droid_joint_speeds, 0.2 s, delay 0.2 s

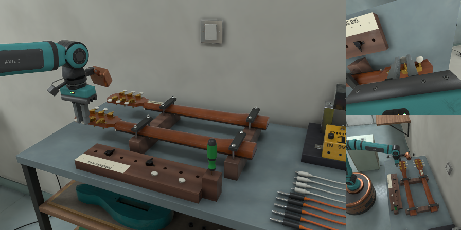R joints 15 5 94 0 81 -13, 685 -172 103, 0 -1 -100, 4 100 -1, 18. Base. Camera -72 -845 555, 83 37 -42, 39 -92 -4

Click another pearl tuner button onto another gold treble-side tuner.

[0.00, 0.01, -0.01, 0.00, 0.00, 0.00, 0.89, 0.000, 0.000, 0.00]
